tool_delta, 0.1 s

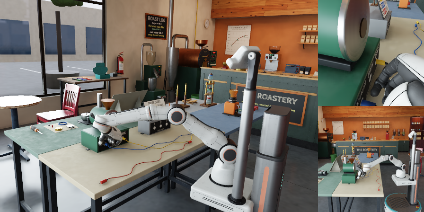R -316 635 1521, -38 85 36, 69 0 72, 14, tips 23 43 154, 25 93 156, 9 63 96, -14 57 85, -32 59 76. Base. Camera 691, 1 24 97, 100 -4 0

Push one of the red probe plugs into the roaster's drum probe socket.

R497496476504499493502t501498501i500500500m499499507r499501504l502497506
